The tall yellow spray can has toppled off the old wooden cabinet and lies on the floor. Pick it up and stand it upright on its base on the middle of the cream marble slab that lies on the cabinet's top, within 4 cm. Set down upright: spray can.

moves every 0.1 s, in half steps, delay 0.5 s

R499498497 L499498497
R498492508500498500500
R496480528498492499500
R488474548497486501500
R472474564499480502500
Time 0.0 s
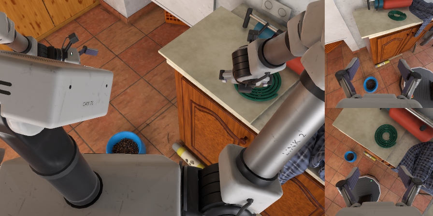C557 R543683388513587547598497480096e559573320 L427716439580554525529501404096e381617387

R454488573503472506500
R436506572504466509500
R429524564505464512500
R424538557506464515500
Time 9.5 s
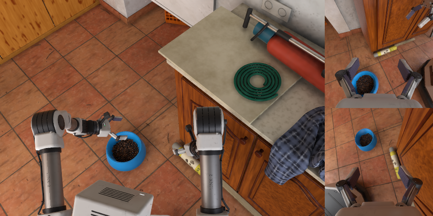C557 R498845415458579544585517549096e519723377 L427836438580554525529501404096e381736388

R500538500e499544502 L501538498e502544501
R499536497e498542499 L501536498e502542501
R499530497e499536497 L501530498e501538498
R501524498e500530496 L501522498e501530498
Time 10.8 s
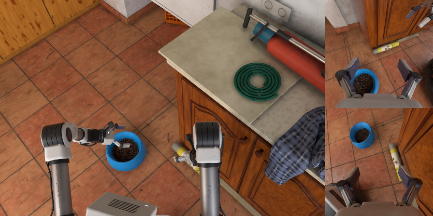C557 R497865415458579544585517549096e518744376 L427856439580554525529501404096e381757387

R501548519490492485500
R500562525488490480500
R501578528489490474500
R503586529489490469500
R502592526490490467500
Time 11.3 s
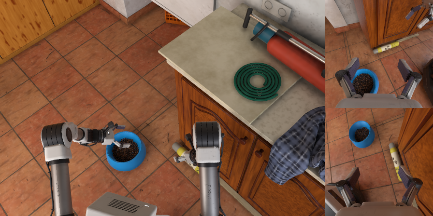C557 R498867416459581543585517550096e518745376 L427856439580554525529501404096e381757387

R502592526491492466500
R503592524494496465500
R504588522498498465500
R505586521499498463500
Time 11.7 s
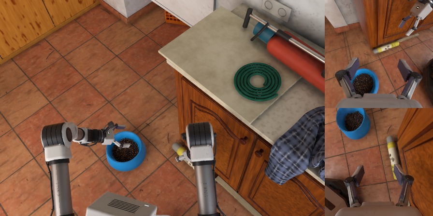C557 R498881422469589533583508555065e513755381 L427856439580554525530501404096e381757387

R509582525502498462500
R510578528507498463500
R512576529508498464500
R511572526509498466500
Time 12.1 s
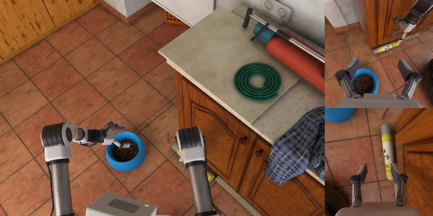C557 R499901427490596525580493559062e504772386 L427856439580554525530501404096e381757387

R510568524509498471500
R509560521508498477500
R508548515507498483500
R505530507503498490500
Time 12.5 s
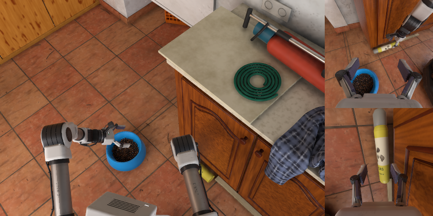C557 R501919432515595526574472561062e498791388 L426856439580554525530501404096e381757387

hold
R502500501503500499500
hold
hold
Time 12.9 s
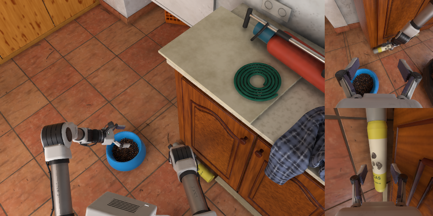C557 R503932437532590530567456560062e496811386 L426856439580554525530501404096e381757387

hold
hold
R503512504
R509524509
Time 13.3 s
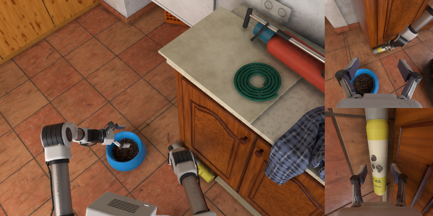C557 R503935437535588532565453560062e496818385 L426856439580554525529501404096e381757387

R513530509
R515528510500498500500
R510526510
R507522508
R506516506
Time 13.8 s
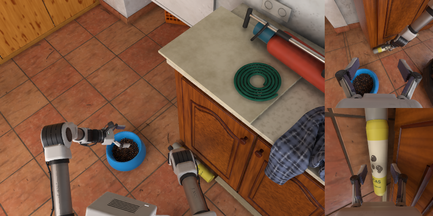C557 R503936438535588532565453560062e496819384 L426856439580554525529501404096e381757387

R505510503
R504504502
hold
hold
